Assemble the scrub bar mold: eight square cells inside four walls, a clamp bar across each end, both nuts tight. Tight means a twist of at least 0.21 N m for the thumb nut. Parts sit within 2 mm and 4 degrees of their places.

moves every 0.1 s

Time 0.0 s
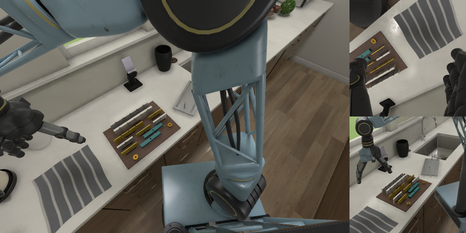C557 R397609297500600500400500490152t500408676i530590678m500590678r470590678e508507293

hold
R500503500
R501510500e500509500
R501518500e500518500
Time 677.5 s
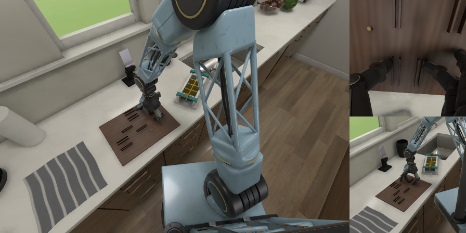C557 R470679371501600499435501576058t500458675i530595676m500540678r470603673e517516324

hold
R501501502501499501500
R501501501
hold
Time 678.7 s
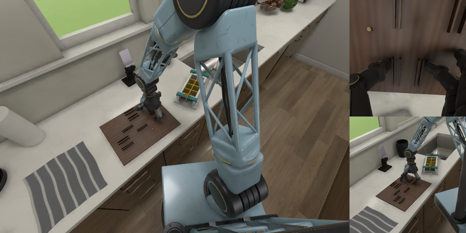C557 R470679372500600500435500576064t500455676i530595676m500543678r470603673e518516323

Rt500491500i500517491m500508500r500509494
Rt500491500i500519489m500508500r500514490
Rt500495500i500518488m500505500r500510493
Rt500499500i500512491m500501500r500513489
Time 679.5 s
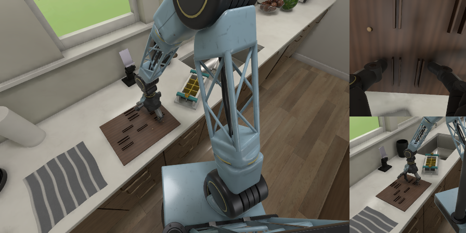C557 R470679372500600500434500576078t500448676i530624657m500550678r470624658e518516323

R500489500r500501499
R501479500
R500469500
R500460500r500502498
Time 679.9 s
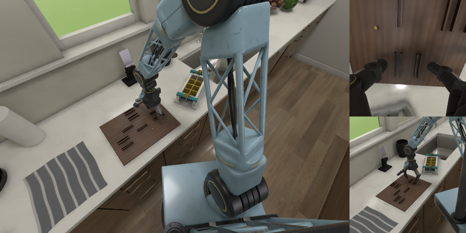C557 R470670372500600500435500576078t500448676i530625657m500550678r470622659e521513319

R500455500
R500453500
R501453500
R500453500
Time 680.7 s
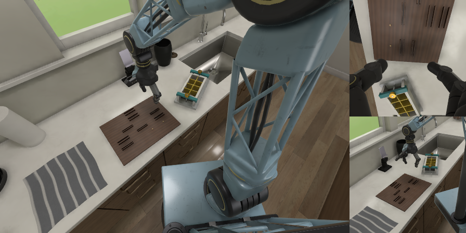C557 R470633372499600500435500576078t500448676i530625657m500550678r470622659e532502297

R500474500
R500485500
R500493500
hold
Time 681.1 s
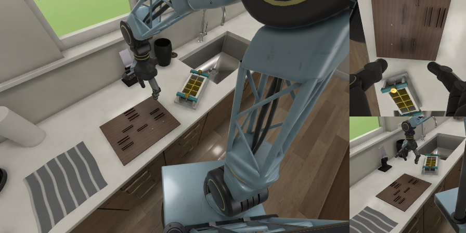C557 R470627372500600500435500576078t500448676i530625657m500550678r470622659e533501293

hold
hold
hold
hold
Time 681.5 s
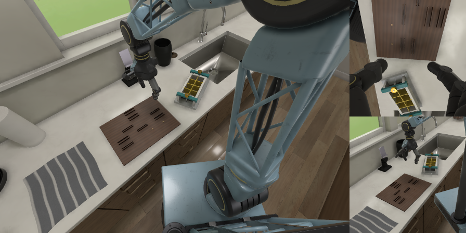C557 R470627372500600500435500576078t500448676i530625657m500550678r470622659e533501293

hold
hold
hold
hold
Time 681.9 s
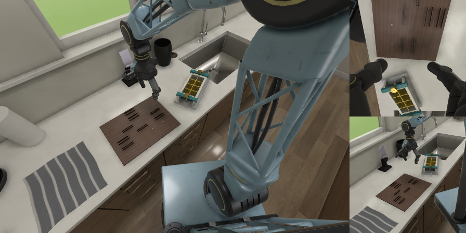C557 R470627372500600500435500576078t500448676i530625657m500550678r470622659e533501293

done
